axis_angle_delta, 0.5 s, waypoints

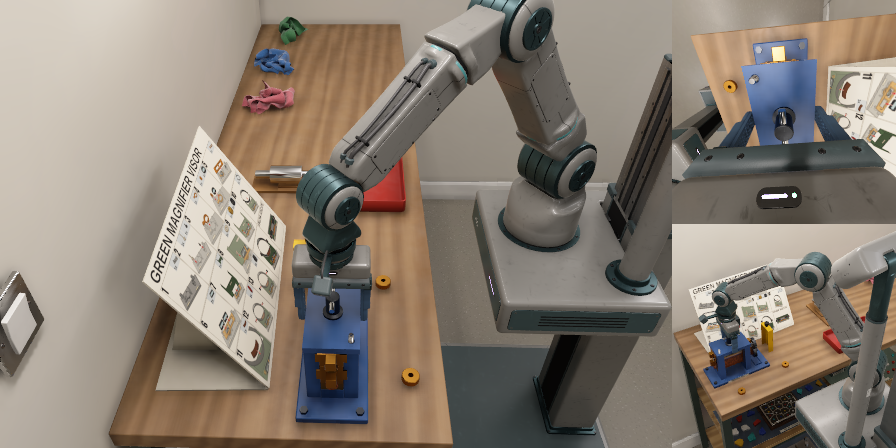R 473 330 1013, 0 0 -100, 100 1 0, 86. Base. Camera 431 913 1684, 4 -76 -65, -100 -4 -2

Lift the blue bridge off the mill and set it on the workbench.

position: 0.0 0.0 3.1; rotation: -0.46 0.32 0.83 0.2; gripper: 7.6
base: 0.0 0.0 0.0
